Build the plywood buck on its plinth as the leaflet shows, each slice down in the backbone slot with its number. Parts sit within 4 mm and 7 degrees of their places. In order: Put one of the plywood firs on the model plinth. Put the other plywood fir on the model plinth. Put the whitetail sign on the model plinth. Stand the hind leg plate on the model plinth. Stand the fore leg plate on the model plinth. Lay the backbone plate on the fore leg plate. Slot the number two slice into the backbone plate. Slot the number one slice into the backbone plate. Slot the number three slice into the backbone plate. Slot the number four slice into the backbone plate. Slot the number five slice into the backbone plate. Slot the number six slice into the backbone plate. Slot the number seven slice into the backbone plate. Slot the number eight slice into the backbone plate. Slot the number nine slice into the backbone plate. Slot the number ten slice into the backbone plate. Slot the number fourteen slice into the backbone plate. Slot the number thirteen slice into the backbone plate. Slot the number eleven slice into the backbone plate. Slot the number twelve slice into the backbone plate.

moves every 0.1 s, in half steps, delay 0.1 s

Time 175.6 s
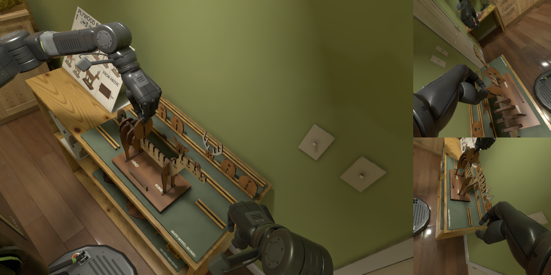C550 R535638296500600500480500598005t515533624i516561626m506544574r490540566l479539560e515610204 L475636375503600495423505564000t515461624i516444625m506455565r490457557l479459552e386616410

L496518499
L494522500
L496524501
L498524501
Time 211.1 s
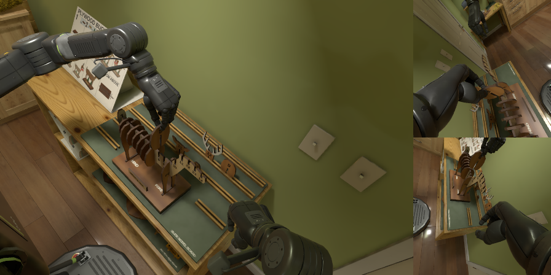C550 R535638296500600500481500598006t515532624i515562626m507544574r490540566l478539559e516611205 L488630363504600495421506561000t515461624i516444626m506455564r490458557l478459552e401614405

hold
L498500499
hold
hold
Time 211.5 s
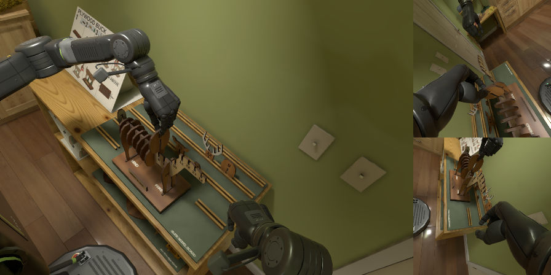C550 R535638296500600500481500598006t515532624i515562626m507544574r490540566l478539559e516611205 L488632363504600495424506565000t515461624i516444626m506455564r490458557l478459552e401615405

L496500499
L496502499
L496508499498500499500
L498512501
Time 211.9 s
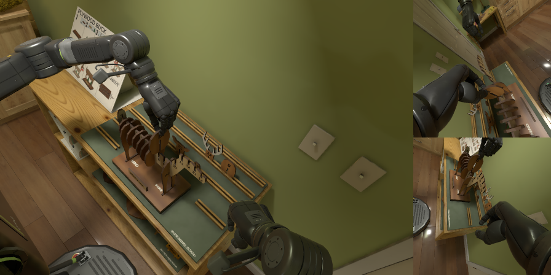C550 R535638296500600500481500598006t515532624i515562626m507544574r490540566l478539559e516611205 L488633362504600495424506565000t515461624i516444626m506455564r490458557l478459552e401616405

L496516501500500500500e498506501
L496520499e496506501
L496524499e494508502
L498524501
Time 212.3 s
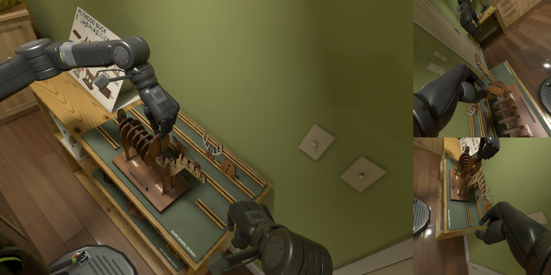C550 R535638296500600500481500598006t515532624i515562626m507544574r490540566l478539559e516611205 L488637362504600495424506565000t515461624i516444626m506455564r490458557l478459552e400618405

L498524501t502492498r500499500
L496522501
L496514501
hold
